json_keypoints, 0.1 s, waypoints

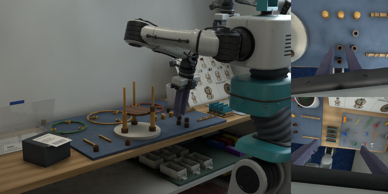R 435 -220 304, 0 0 -100, 0 -100 0, 128. L 384 119 65, 17 3 -99, 18 -98 0, 32. Base. Camera -804 1261 552, 75 -61 -25, -63 -78 0
{"right": {"points": [435.3, -220.1, 423.7, 435.3, -146.0, 303.7, 435.3, -294.0, 303.6]}, "left": {"points": [364.3, 115.0, 182.9, 388.9, 92.9, 64.7, 379.4, 144.5, 64.7]}, "base": [0.0, 0.0, 0.000]}

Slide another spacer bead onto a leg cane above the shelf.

{"right": {"points": [435.2, -220.0, 423.5, 435.3, -145.9, 303.5, 435.3, -293.9, 303.4]}, "left": {"points": [364.1, 115.1, 180.9, 388.9, 92.9, 62.6, 379.3, 144.4, 62.6]}, "base": [-0.1, 0.0, 0.000]}
